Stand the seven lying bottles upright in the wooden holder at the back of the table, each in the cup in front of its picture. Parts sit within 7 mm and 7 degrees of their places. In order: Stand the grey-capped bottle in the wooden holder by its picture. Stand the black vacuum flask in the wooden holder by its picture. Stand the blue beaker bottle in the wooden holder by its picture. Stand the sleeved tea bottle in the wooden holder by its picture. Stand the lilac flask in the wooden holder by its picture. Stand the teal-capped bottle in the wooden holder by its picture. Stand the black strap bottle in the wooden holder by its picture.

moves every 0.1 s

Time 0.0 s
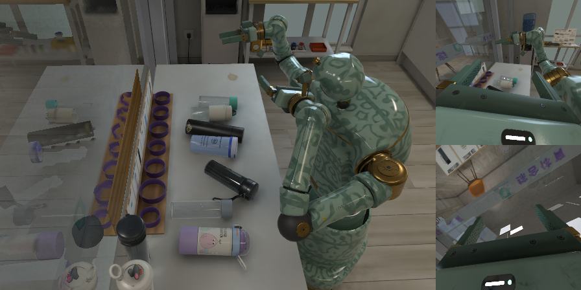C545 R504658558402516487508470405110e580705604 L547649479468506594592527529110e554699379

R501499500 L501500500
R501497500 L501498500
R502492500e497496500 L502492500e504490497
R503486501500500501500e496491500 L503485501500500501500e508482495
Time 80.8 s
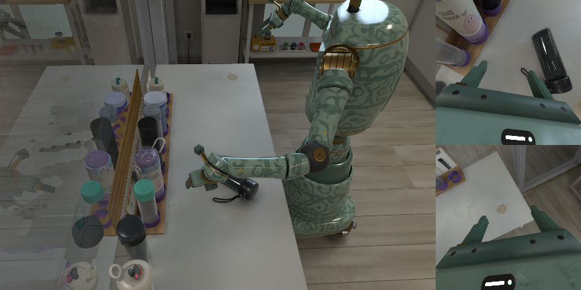C545 R555704668431571513520501598092e658696664 L487732439475586544591506540087e573684427

L506519502502492494500
L503506500
L501501500
hold
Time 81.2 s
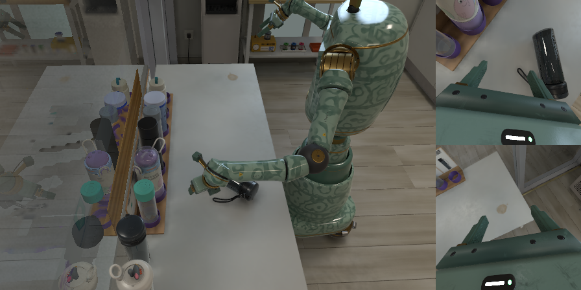C545 R555704668431571513520501598092e658696664 L489737440477587544588500547087e573686428

hold
B503494505
B507484515
B512473526
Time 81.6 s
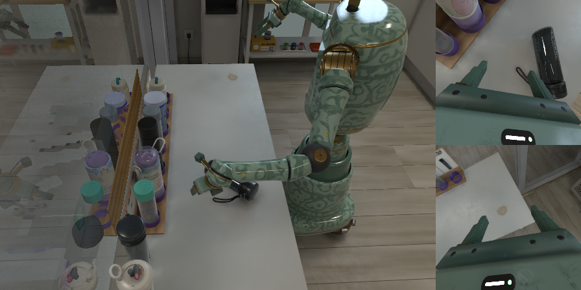C545 R552703670431571511517501599092e656696667 L492737440475587543587500549087e575686430

L500498502500500500500 B517463535
B522455542
L500500501 B526449549
B528444554
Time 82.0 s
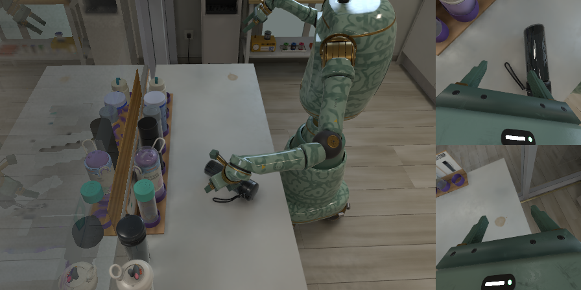C545 R533703680430571502504501600092e638696689 L504737444470587540580500560087e587686443

B529441556
B529441556
B528443554
B526448550
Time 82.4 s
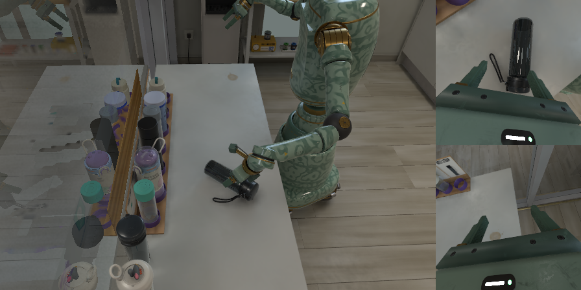C545 R509704689431572490488501599092e611696715 L518737452464587534569500572087e601686464

B523454545
B519461538
B514470528
B509481517
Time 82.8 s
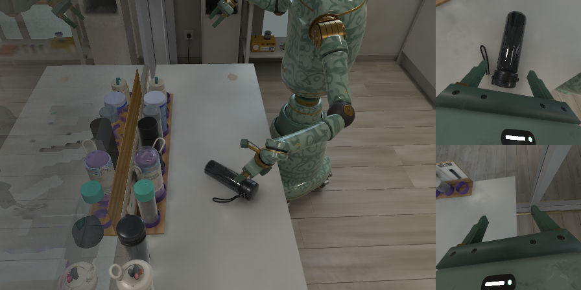C545 R493704693432572483478501597092e589696730 L527737457461587530561500579087e608686480

B504492507
hold
hold
hold
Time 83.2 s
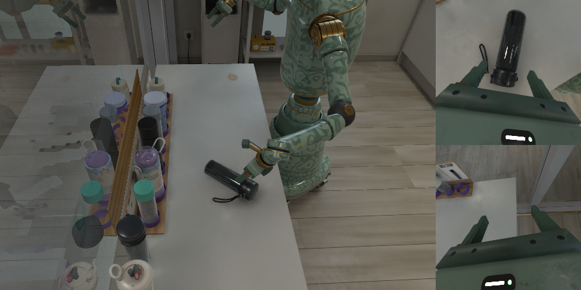C545 R492703692432571483477501597092e587696732 L527737457460587530561500579087e609686482

hold
hold
hold
L495511504
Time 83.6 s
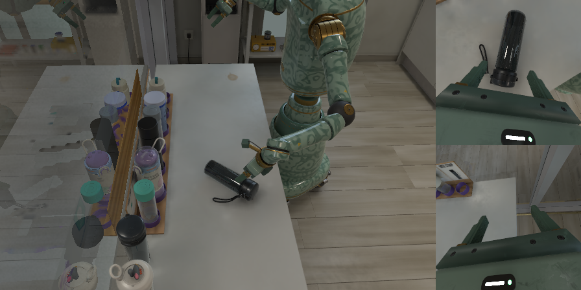C545 R492703692432571483477501597092e587696732 L527737457460587530561500579087e608686482

L490523509
L488533510500501500500
L490538509
L493534506
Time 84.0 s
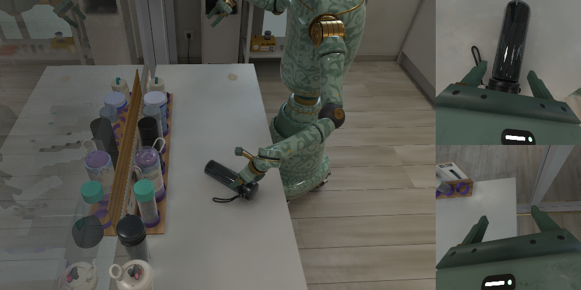C545 R492704692432572483477501597092e587696732 L522752461461587531562500579087e603692485

L497527502499500500500
L500520500
L501515500
L500508500
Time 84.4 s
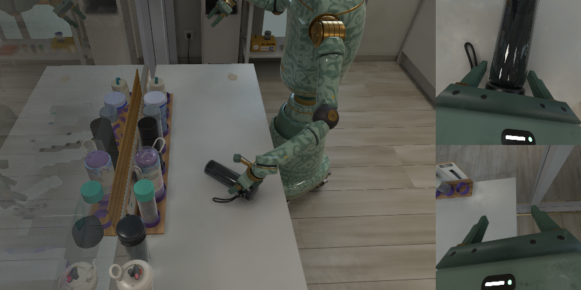C545 R492704692432571483477501597092e587696732 L522760461461587530562500579087e599696488

hold
hold
L501499500500500500460
L500500500500500500460
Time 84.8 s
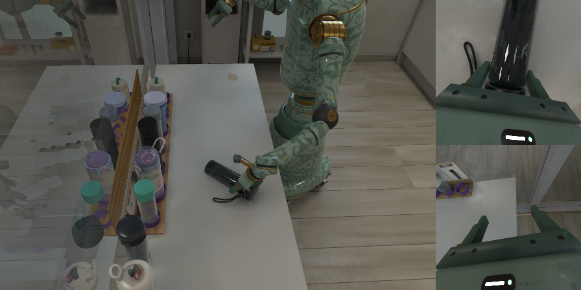C545 R492704692432571483477501597092e587696732 L522760461461587530562500579071e599696488

L500500500500500500460
L500500500500500500490
L500500500500500500490
L500500500500500500490
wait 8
L498485502
L496469505
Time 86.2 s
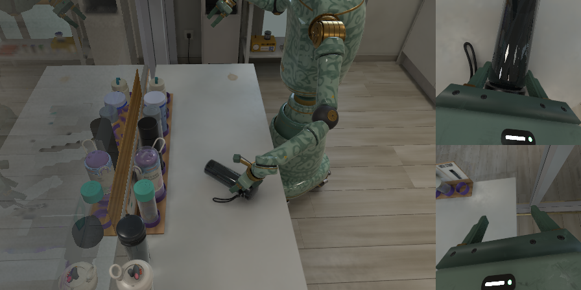C545 R492704692432572483477501597092e587696732 L521758462461587530562500579071e599696488

L489455514499502501500e510488491
L482449525499505503500
L476454536497509506500
L472461545495514509500
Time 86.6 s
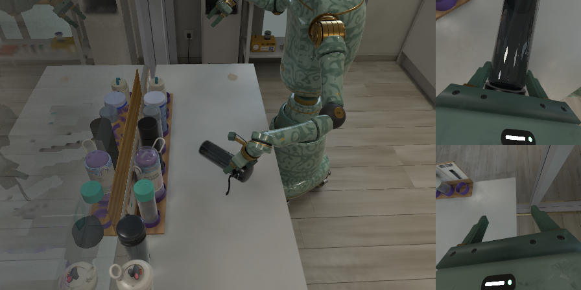C545 R492704692432571483477501597092e587696732 L514739471460587530567505574071e603690484

L471469550492520513500e493506504
L471474551489524516500e490512509
L472478551487526518500e488515512
L474481550486527518500e486516513
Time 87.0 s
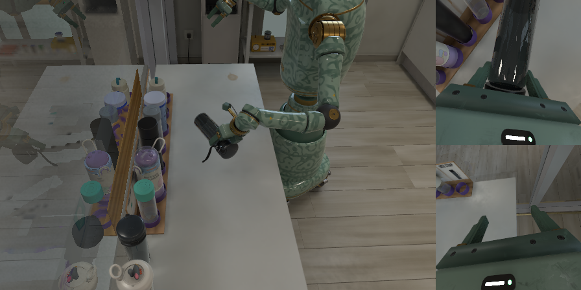C545 R492703692432571483477501597092e587696731 L502728492452583530583531546071e599694487

L475484550484527519500e485517516
L474486550483527519500e483517517
L475487550482526519500e481516519
L475488550481525519500e481516520
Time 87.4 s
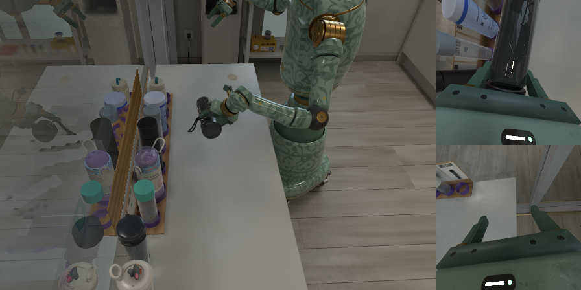C545 R492704692432572483477501597092e587696732 L490723513443577530580560500071e591701494

L476488550480524519500e480514522
L476490551478524519500e478513523
L476491551477523519500
L476491550476522518500
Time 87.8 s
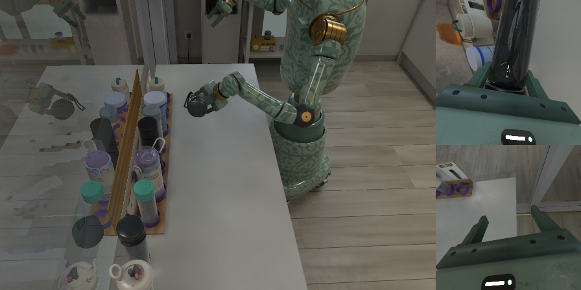C545 R492704692432572483477501597092e587696731 L479718535434569528554570453071e581707503

L476492550476522518500
L476493550475521517500
L476494550473520517500
L476494550473519517500
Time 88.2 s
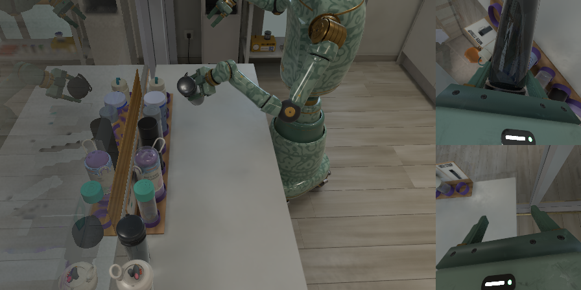C545 R492704692432572483477501597092e587696732 L468715556425562524517553417071e570708514

L475496550473518515500
L474496551473516514500
L472497553476513512500
L471498554480511510500
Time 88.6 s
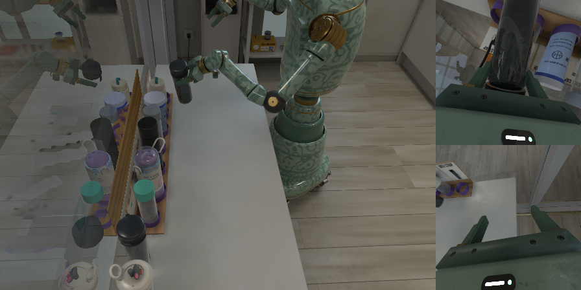C545 R492704692432572483477501597092e587696732 L456714578419555520487517402071e557706527

L468499554485508507500
L466501551490505505500
L467504539495502502500
L472505524
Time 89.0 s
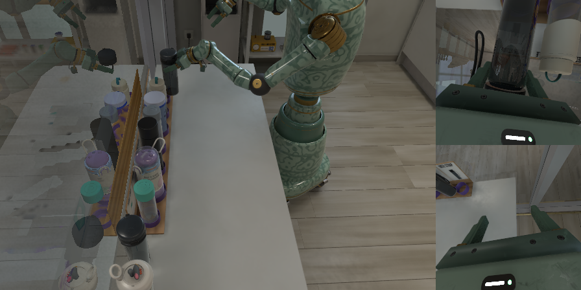C545 R492704692432572483477501597092e587696732 L443714598416552518478499402071e544698546

L484503510
L495502501501500500500
hold
hold
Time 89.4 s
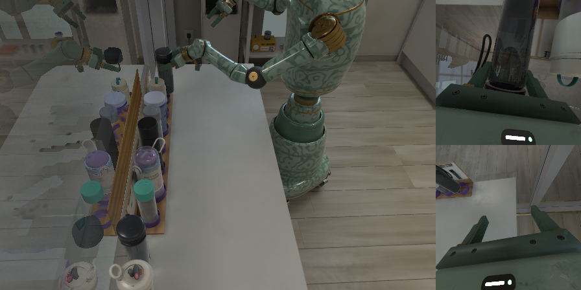C545 R492704692432571483477501597092e587696732 L437715602416552518478498403071e542695549

hold
hold
hold
hold
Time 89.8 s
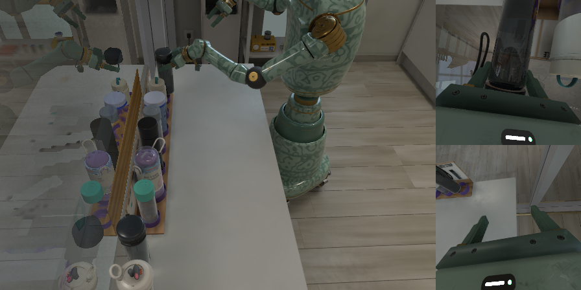C545 R492704692432571483477501597092e587696732 L437715602416552518478499402071e542695549

hold
hold
hold
hold
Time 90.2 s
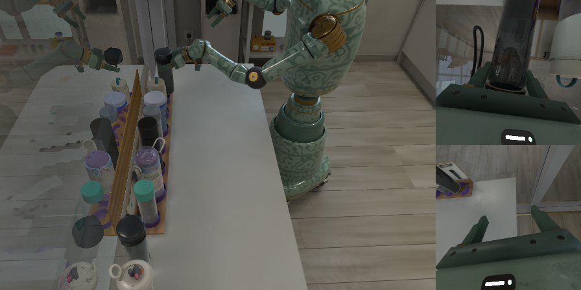C545 R492704692432571483477501597092e587696732 L437715601417552518478499402071e542695549

hold
hold
hold
hold
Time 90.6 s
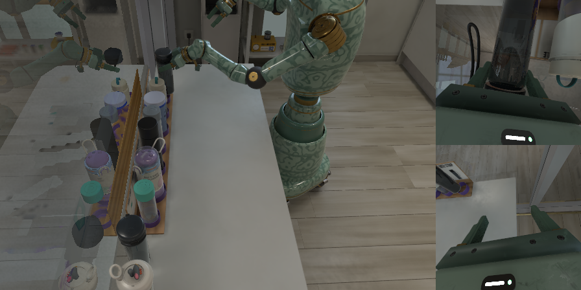C545 R492704692432571483477501597092e587696732 L437715601417552518478499402071e542695549

hold
hold
hold
hold
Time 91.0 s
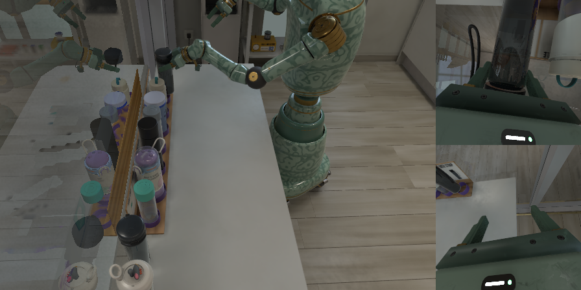C545 R492704692432571483477501597092e587696732 L437715601417552518478499402071e542695549

L492501499
L484504499
L483510499500500499500
L487514499
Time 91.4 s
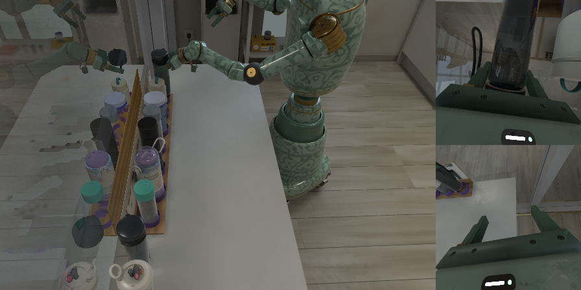C545 R492704692432572483477501597092e587696732 L432717601417552518478499402071e539691552

L493514499
L498512500
L501513500
L501515500
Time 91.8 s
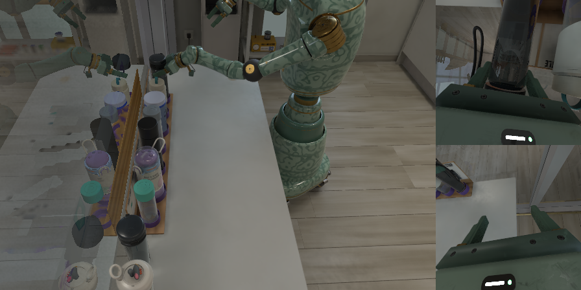C545 R492704692432571483477501597092e587696732 L430724601417553518478499402071e538690555

L501514500
L501511500
L501508500
L501506500
